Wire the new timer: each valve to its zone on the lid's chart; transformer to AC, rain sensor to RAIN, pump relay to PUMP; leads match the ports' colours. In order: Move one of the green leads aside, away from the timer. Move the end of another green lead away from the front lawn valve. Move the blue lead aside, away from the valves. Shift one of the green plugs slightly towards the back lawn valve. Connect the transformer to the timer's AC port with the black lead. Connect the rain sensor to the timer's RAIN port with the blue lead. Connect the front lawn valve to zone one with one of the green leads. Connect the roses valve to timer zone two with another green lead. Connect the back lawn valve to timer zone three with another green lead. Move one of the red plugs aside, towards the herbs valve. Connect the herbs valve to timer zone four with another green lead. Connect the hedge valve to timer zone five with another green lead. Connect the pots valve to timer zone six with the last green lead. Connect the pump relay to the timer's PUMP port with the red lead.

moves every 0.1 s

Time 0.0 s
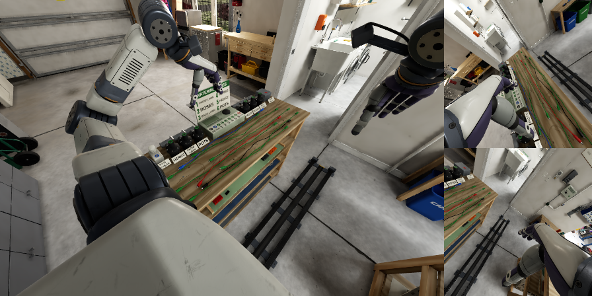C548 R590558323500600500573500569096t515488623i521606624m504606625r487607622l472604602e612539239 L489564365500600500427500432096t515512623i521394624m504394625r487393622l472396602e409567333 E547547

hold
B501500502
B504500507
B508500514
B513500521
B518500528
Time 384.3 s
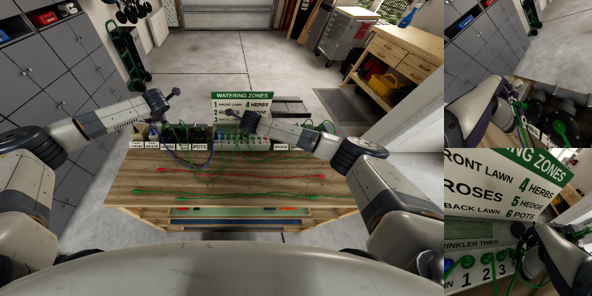C553 R535643374491599507558499582000t517537604i519556606m506545563r490542556l478542551e594587304 L430628379506599509579500438010t517471606i518435608m506457574r490459566l478461560e391572298 E500553

hold
L500503504
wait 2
L500503503
L499503503499500500500t500496500i500505500
hold
Li501506500
Lt500498500i501505500
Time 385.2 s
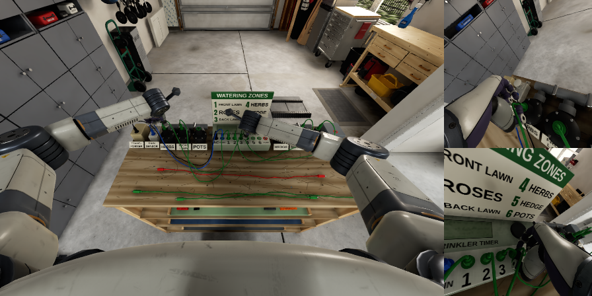C553 R535643374491599507558499582000t517537604i519556606m506545563r490542556l478542551e594587304 L429628379506599508579500438004t517468606i518440608m506457574r490459566l478461560e391572298 E500553

Lt500498500
Lt500498500
Lt500497500
Lt500501499i500501499
L500503503t501497498i501505497m500500499r500500499l501500499
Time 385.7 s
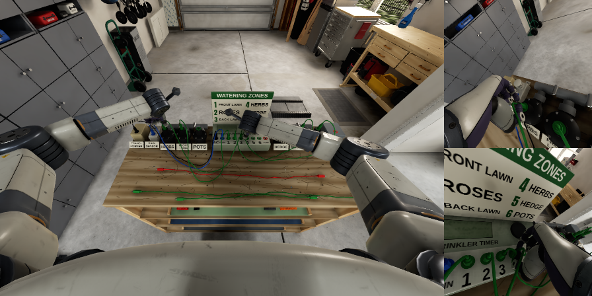C553 R535643374491599507558499582000t517537604i519556606m506545563r490542556l478542551e594587304 L429628379506599508579500438000t517465606i519443608m506457574r490459566l478461560e391572298 E500553

L500504503t501493496i501509495m500500497r500500497l501500497
L500505503t501489494i502511493
L500508503t501491496i502509496m500500497r500500497l501500497
L500513503t501494498i501506498m500500497r500500497l501500497
L499518503t500498500m500500497
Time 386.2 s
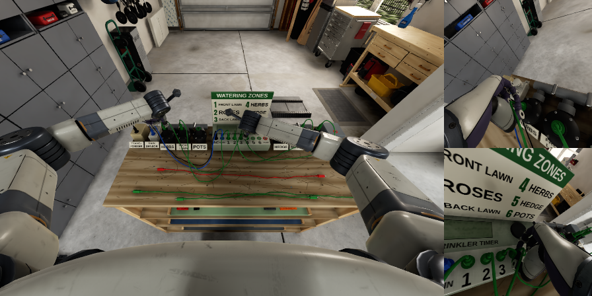C553 R534643374491599507558499582000t517537604i519556606m506545563r490542556l478542551e594588304 L430630380506599508579500438000t518461604i520450605m506457569r490460561l479461555e392573298 E500553

L499520503i499501501m500500497r500500497l500500498
L498525502t500499501i500500501m500500497l500500498e502505500
L497529501t500499502i500499502m500499498r500499498l500499499
L497529500t500500503i499499503m500499500r500498500
Lm500500501r500499501l500499501
Rt502512495i502488494 Lt500498503i500501503
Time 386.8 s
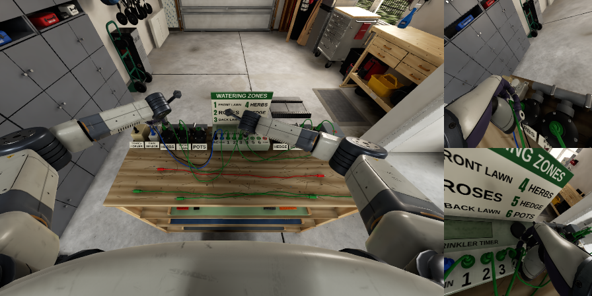C553 R534643375491599508558499582000t518537604i520556606m506545563r490542556l478542551e592588305 L430631381506599511579501438000t518462602i520450603m506456566r490459559l479460553e391573300 E500553

R500517501 Lt500497503i500502503m500500499r499499499l500499499
Rt502511496i502488495 Lt500496502m500499498r499499498l500499498
L497525501r500499497
L497522501m500499498l500500498
L497518501
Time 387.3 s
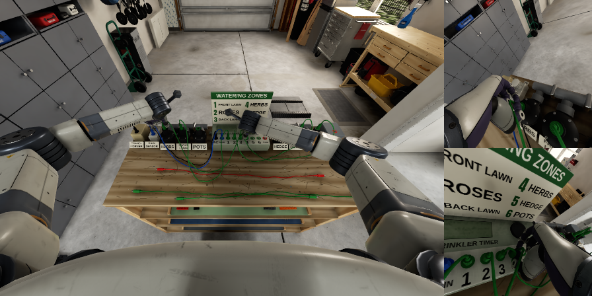C553 R534643374491599507558499582000t518537604i520556606m506545563r490542556l478542551e593588305 L430631381506599510579501438000t518462602i520451603m506455564r490457557l478459552e392573300 E500553

L497515501
L497512501t500498502i500500502
L497509501t500499502i500500502
Rt501512495i501488494 L497507501t500501502i499496503m500501503r500501502l501500501
L497505501t499506502i498490503m500500506r500501504l501502506
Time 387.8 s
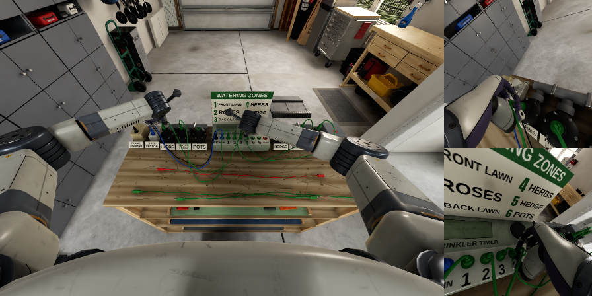C553 R534643374491599507558499582000t518537604i520556606m506545563r490542556l478542551e593588304 L430630380506599508579500438000t518462604i520450605m506455565r490458557l478459552e392572299 E500553

Rt501513495 Lt499509504i498486503m500502508r500502508l501502507
Rt501514495i501487494 L498505502t499509502i497486502m500502506
R499516501t501515494i501486493 L499504503t499508502i498489501m500501506r500501505l500500504
L500502503t499507502i499497500l500500502
L501498504t500502501m500499502
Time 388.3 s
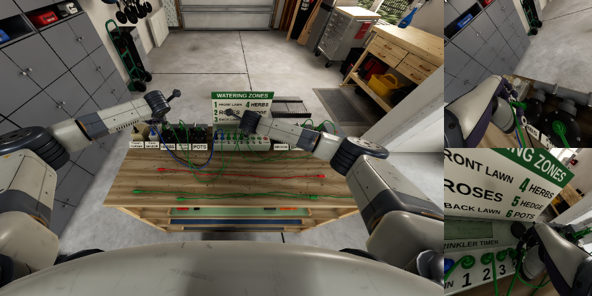C553 R535643374491599507558499582000t517537604i519556606m507545563r490542556l478542551e594587304 L430630379506599508579500438012t517473607i517434608m507457575r490460566l479461560e392572298 E500553

L501496504t500499500i500502500
L500498504
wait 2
Lt500499500
hold
Rt502514495i502486494 L500502503
Lt500496500i500505500
